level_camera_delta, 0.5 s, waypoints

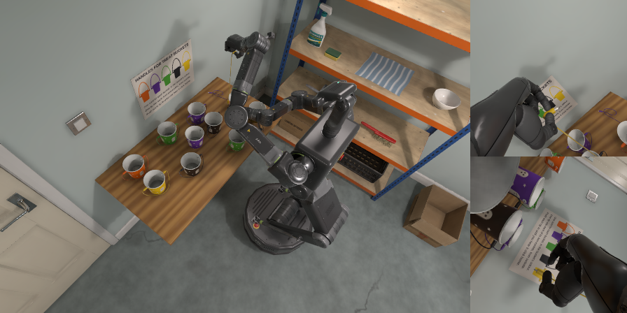R 54 1123 1011, -47 19 86, -88 0 -48, 4, tips 18 33 107, 18 61 108, 6 44 74, -10 40 66, -22 39 60. L 44 811 1057, -20 95 24, 62 31 -72, 0, tips 18 -36 107, 19 -54 108, 7 -45 63, -10 -43 56, -22 -42 51. Base. Camera 2143, 6 85 52, 100 -7 0

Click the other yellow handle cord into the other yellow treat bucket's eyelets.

R496499506500500500500t500500500i500500500m500500500r499500500l501500500 L500500500500500500501t500490496i503513490m500500501r500500500l501501501 B500500500
